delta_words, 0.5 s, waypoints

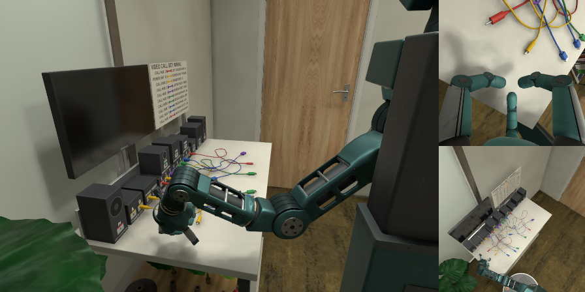R -100 488 594, 22 86 47, 97 -26 2, 24, tips 0 -20 137, 18 10 136, -18 10 136. Base. Camera 535, 0 35 94, 100 1 0

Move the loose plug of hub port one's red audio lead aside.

R left 74 down 11 away 88 ccw 25 open 4t500498500i502501500m498501500 B500500500
